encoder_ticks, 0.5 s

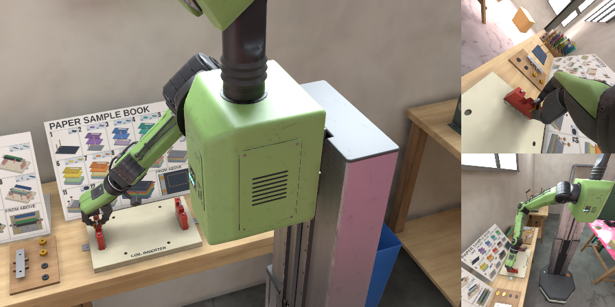R joints -41 56 93 -20 48, 290 -504 72, 3 -27 -96, 100 -4 4, 4, tips 15 34 124, 16 60 125, 6 45 63, -10 42 56. Torso joints 890. Base. Camera 288 612 1052, -27 -77 -58, -94 34 -1
1584,2687,3111,1819,2590,4,15,34,124,16,60,125,6,45,63,-10,42,56,890,0,0,2048

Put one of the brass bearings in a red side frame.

1586,2683,3106,1823,2585,0,16,34,123,16,59,124,6,43,66,-10,42,60,891,0,0,2048
